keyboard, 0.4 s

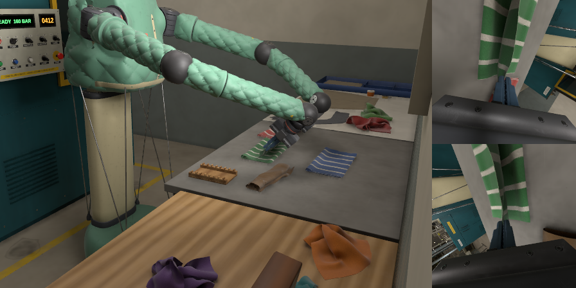R 214 530 1540, -61 73 31, 65 68 -33, 2. L 321 529 1750, -56 73 38, -65 -68 33, 2. Base. Camera 1393, 1 32 95, 100 -2 0

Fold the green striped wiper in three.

R> d7 f17 s3 i1 j2 x1 L> d7 f17 s3 i1 j2
